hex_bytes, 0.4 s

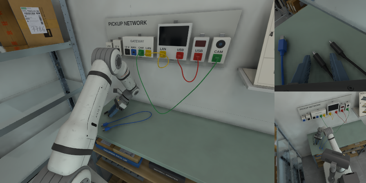R -202 533 650, -71 64 -30, -35 5 93, 35. Base. Camera 549, -2 49 87, 100 4 0

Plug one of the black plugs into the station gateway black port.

8008008008058007E6FFF800800800
